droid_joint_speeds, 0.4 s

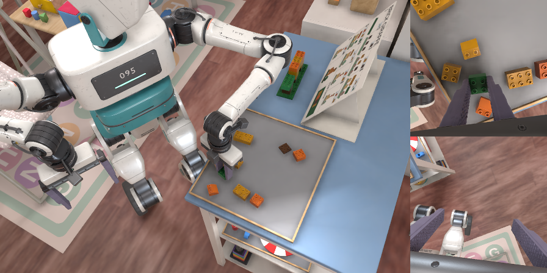R joints -25 135 41 117 129 -79 48, 370 -241 990, 0 0 -100, 0 -100 0, 128. L joints 88 36 -92 107 -93 87 -5, 430 131 807, 0 0 -100, 97 25 0, 30. Torso joints 269. Camera 932 -99 1829, -53 20 -82, 50 86 -11

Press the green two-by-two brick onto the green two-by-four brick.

[0.00, 0.00, 0.00, 0.00, 0.00, 0.00, 0.00, 0.00, 0.06, 0.79, 0.07, 0.57, 0.06, 0.09, -0.05, 1.00, 0.000]
